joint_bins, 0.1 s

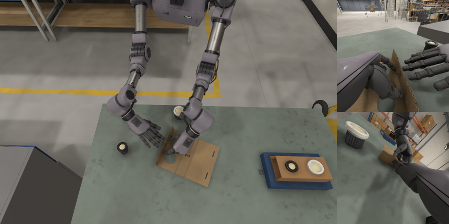R joints 48 -15 49 34 -75 -65, 656 28 897, 6 20 -98, 29 93 21, 30, tips 55 104 74, 30 142 98, 5 155 100, -20 145 98, -44 120 88. L joints 39 0 68 28 -70 11, 688 155 915, -5 -56 -83, -100 1 6, 38, tips 16 -10 125, 24 -81 126, 5 -44 67, -11 -40 59, -27 -38 54. Torso joints 470. Base. Camera 1045 270 1777, -52 -18 -83, -32 95 0

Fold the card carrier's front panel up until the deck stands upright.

126 132 132 131 125 126 84 128 128 128 128 128 128 128 128 128 128 128 128 128 128 128 128 128 129 128 127 129 126 128 129 128 128 127 128 128 128 128 128 127 128 128 128 128 128 128 128 128
